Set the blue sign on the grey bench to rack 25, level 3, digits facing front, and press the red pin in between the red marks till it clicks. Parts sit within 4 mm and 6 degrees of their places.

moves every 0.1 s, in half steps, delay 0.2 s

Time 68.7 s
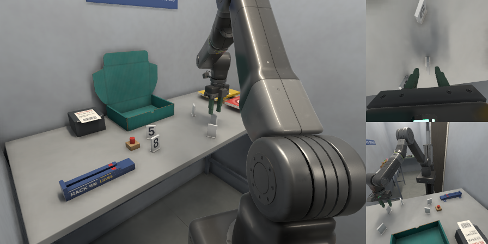C527 R542596468500600500581500559041e535483393

R501542498
R499522497
R499506497
hold
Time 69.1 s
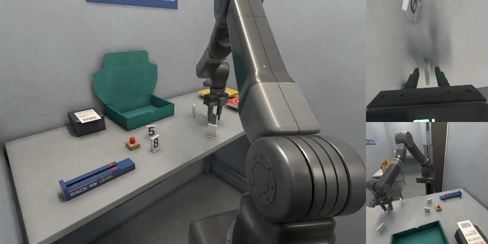C527 R542606469500600500583500556041e535489397

R501498498500500500460
hold
hold
hold
hold
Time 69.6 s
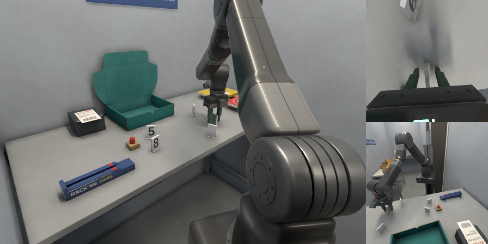C527 R542607469500600500583500556041e535489398

hold
hold
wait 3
R499468497500510500500
R499436497500518500500
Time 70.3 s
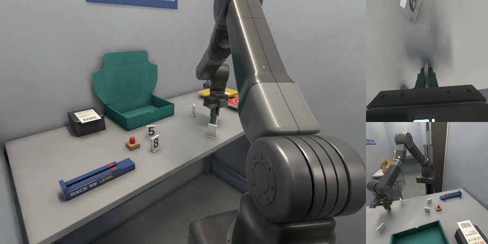C527 R542607469500600500583500556007e535489398

R493412491500524500500
R482410480500528500500
R460432459500530500500
R440464438500530500500
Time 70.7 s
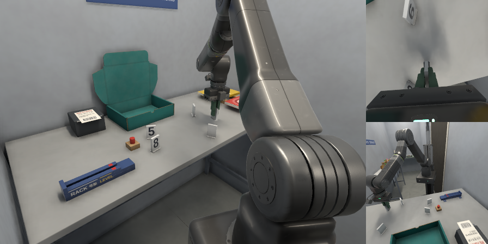C527 R542599468500600500587500548007e535483393

R430488427500530500500
R426498426500532500500
R427502424500532500500
R427502424500530500500
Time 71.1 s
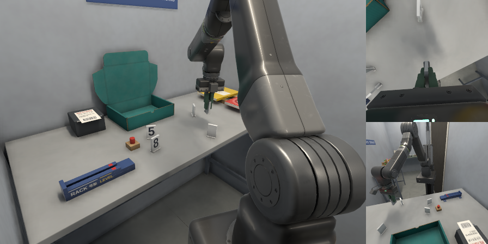C527 R532586458500600500596500527007e530472382

R429500425499530502500
R429500425497530501500
R429502425497530501500
R426502426500530500500
